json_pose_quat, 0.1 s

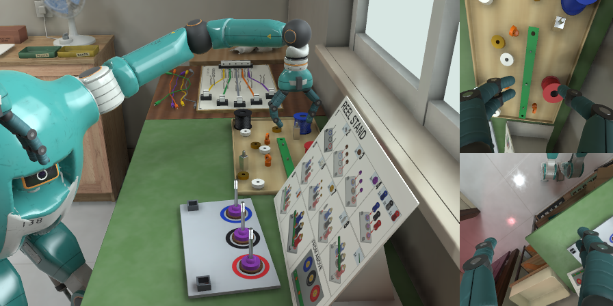R 379 -223 280, 0 0 -100, 0 100 0, 126, tips 0 -75 146, 12 74 147, -12 74 147. L 507 539 112, 2 0 -100, 75 66 2, 66, tips 0 42 141, 12 -41 143, -12 -41 143. Base. Camera 1009 -551 628, -49 74 -46, 84 54 -2
{"right": {"position": [0.379, -0.223, 0.280], "rotation": [0.001, 0.000, 1.000, 0.000], "gripper": 0.126, "thumb": [0.000, -0.075, 0.146], "index": [0.012, 0.074, 0.147], "middle": [-0.012, 0.074, 0.147]}, "left": {"position": [0.507, 0.539, 0.112], "rotation": [0.010, 0.414, 0.910, 0.004], "gripper": 0.066, "thumb": [0.000, 0.042, 0.141], "index": [0.012, -0.041, 0.143], "middle": [-0.012, -0.041, 0.143]}, "base": [0.000, 0.000, 0.000]}

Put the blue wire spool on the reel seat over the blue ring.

{"left": {"position": [0.492, 0.592, 0.107], "rotation": [0.004, 0.414, 0.910, 0.006], "thumb": [0.000, 0.043, 0.142]}}
